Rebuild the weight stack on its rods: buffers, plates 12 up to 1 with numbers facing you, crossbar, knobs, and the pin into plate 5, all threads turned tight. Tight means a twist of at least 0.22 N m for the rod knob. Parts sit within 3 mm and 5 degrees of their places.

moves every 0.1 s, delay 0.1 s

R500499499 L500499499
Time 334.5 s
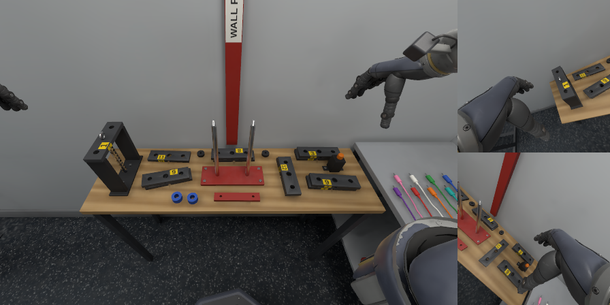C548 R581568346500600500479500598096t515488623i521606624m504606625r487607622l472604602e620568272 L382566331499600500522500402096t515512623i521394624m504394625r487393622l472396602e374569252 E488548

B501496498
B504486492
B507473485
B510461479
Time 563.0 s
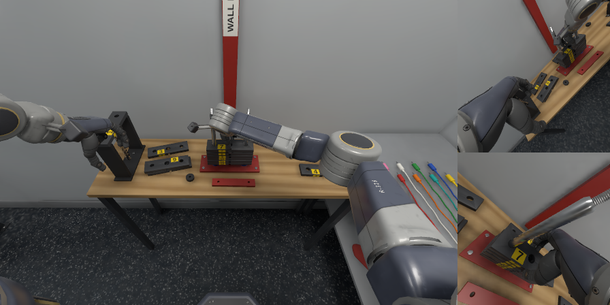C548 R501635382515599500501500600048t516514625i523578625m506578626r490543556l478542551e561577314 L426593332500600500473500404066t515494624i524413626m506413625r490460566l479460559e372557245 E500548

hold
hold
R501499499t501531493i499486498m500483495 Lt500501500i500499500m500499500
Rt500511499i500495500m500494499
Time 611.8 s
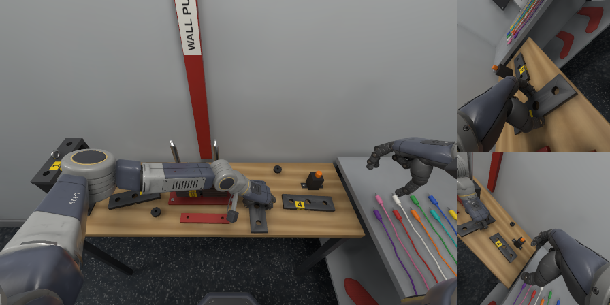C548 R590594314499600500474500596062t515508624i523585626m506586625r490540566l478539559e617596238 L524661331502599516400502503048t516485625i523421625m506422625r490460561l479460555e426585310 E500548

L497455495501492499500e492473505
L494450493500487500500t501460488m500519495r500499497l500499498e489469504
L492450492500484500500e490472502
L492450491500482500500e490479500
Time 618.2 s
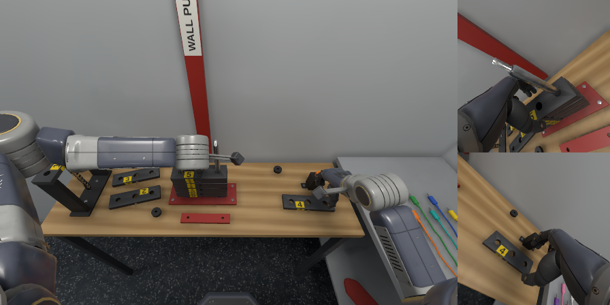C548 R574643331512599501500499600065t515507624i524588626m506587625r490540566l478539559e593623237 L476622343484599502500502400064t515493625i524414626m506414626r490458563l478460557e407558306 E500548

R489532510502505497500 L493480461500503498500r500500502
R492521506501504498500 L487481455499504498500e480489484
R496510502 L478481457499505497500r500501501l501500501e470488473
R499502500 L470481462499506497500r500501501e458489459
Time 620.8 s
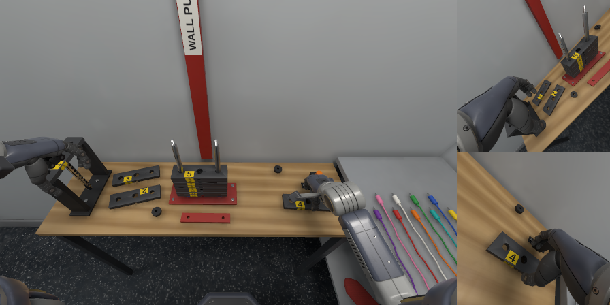C548 R572653335515599502506497600066t515507624i524588626m506587625r490540566l478539559e588627238 L408593315500600500474500403063t515492625i524414626m506414626r490460566l478461560e375564220 E500548

hold
hold
R500505499
R500511499
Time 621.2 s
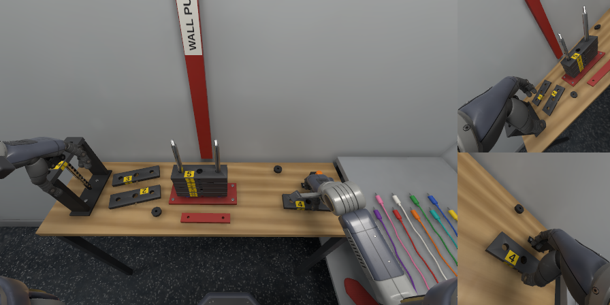C548 R572654336515599502506497600066t515507624i524588626m506587625r490540566l478539559e588626238 L408593315500600500474500403063t515492625i524414626m506414626r490460566l478461560e375564220 E500548

R500514499
R501515499
R500513499
R500510499
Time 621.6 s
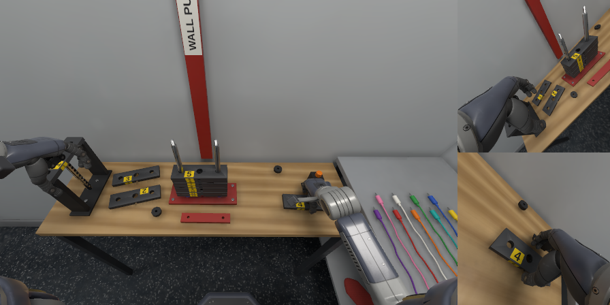C548 R572660336515599502506497600065t515507624i524588626m506587625r490540566l478539559e586627236 L408593315500600500474500403063t515492625i524414626m506414626r490460566l478461560e375564220 E500548

R500506499
hold
hold
Rt500505500i500496500m500496500
Rt500513500i500489500m500488500
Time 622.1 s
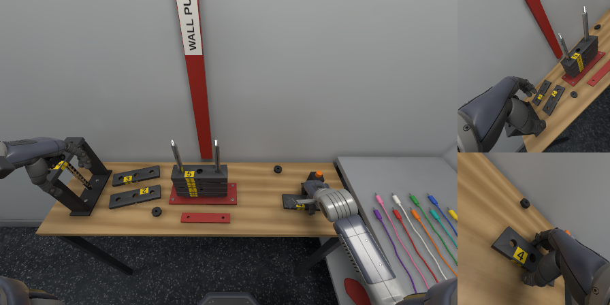C548 R572662336515599502506497600065t515507624i524588626m506587625r490540566l478539559e586628235 L408593315500600500474500403063t515492625i524414626m506414626r490460566l478461560e375564220 E500548

Ri500489500m500488500
Rt501512500i500488500m500496500
Rt501506500i500498500m500497499
Rt502521496i499492498m499491497r500501498l500500498
Rt503535491i498485497m499484495r500500497l501500497
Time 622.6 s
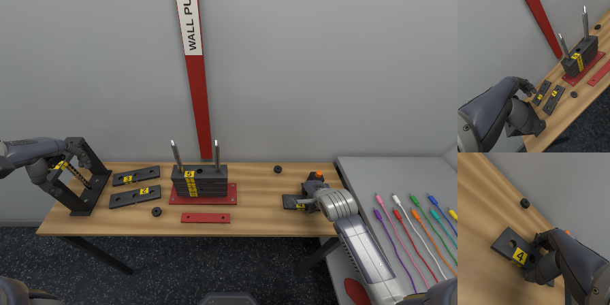C548 R572662336515599502506497600050t514514624i524580626m506580625r490540565l478539559e586628235 L408593315500600500474500403063t515492625i524414626m506414626r490460566l478461560e375564220 E500548

Rt504538489i498482496m499482494r500500497
R501499500t504539488i499479496m500479494r500500497l501501497
R501494500r500500497
R500486500r500500497l500500498
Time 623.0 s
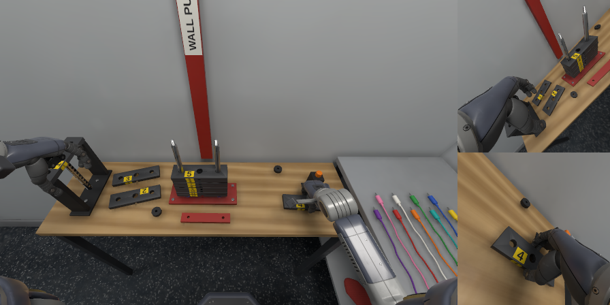C548 R572662335515599501506498600048t515515624i524579625m507579625r490540562l479540555e586628235 L408593316500600500474500403063t515492625i524414626m506414626r490460566l478461560e375564220 E500548

R495473499r500500497l500500498
R488462497
R476455496i497480496r500501497l500501498
R466454496e504497531
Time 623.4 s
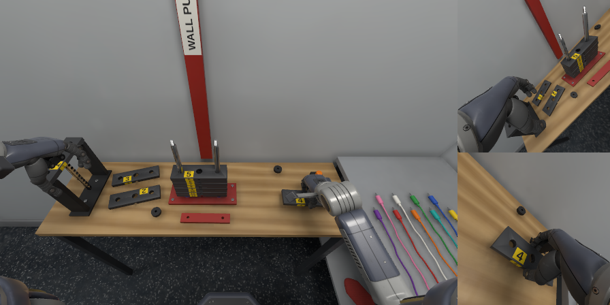C548 R566648335515599502506497600048t515515625i524579625m507579625r490540558l479540553e586627241 L408593315499600500474500403063t515492625i524414626m506414626r490460566l478461560e375564220 E500548

R462456495500499500500e505494540
R462458495r500501499l500501499e505492547
R462459495e504488553
R462458495500499500500e500483558
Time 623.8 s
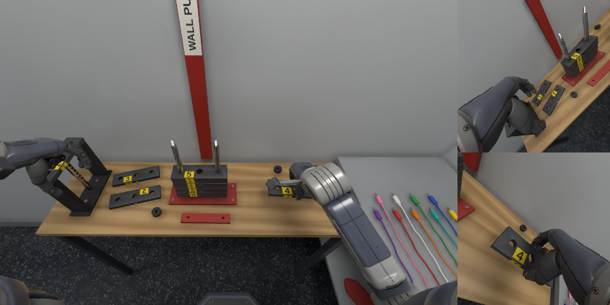C548 R550631333515599502505497600048t515515625i524579625m507579625r490542556l478541551e588624260 L408594315500600500474500403063t515492625i524414626m506414626r490460566l478461560e375564220 E500548

R461458495r499502499e493479561
R462460495500499500500e486476559
R469467496e490473549
R477475497500499500500e510456545
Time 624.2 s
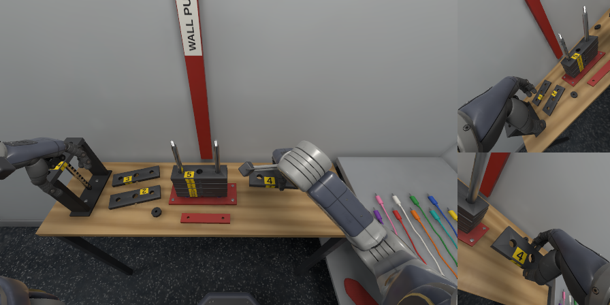C548 R535616331515599502504497600048t515515625i524579625m507579625r490543556l478542551e584617280 L408594315500600500474500403063t515492625i524414626m506414626r490460566l478461560e375564220 E500548

R483479498e519445541
R485479497e512443536
R476473497e498436538
R466465497e484429539
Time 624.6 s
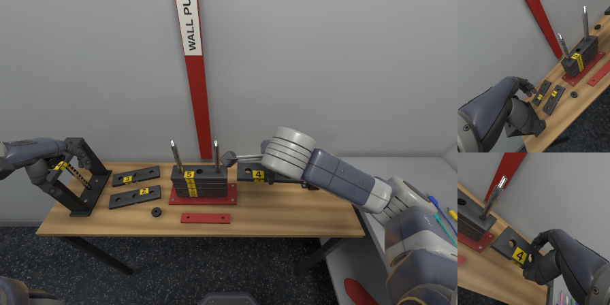C548 R524606330515599502503497600048t515515625i524579625m507579625r490543556l478542551e587588302 L408594315499600500474500403063t515492625i524414626m506414626r490460566l478461560e375564219 E500548

R459461499500499500500e471434533
R457463501e465440524 Le499499501
R456467505
R455471509501499500500e463446510
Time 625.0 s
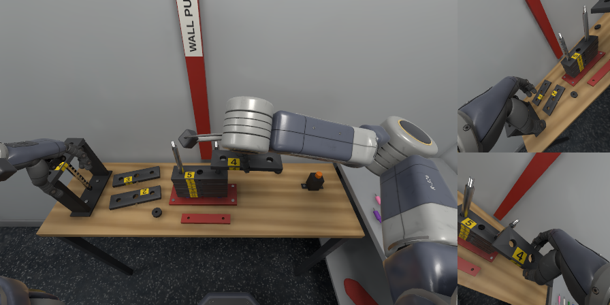C548 R508594331516599502502497600048t515515625i523579625m507579625r490543556l478542551e577567312 L408595315500600500474500403063t515492625i524414626m506414626r490460566l478461560e376564219 E500548

R453477513e466439503
R454482518e463455499
R457489520500499501500t501539488i499480496e463479499
R462494521e466495500
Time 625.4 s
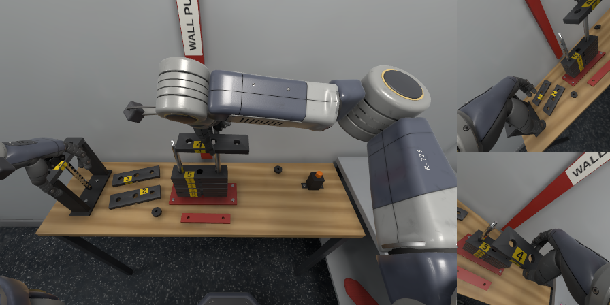C548 R487585338516599502501497600048t516515625i524579625m507579625r490543556l478542551e559545315 L408594315500600500474500403063t515492625i524414626m506414626r490460566l478461560e376564219 E500548

R473498518e474500500
R484499513e483500499
R494499506e492503500
R499497501e498501500
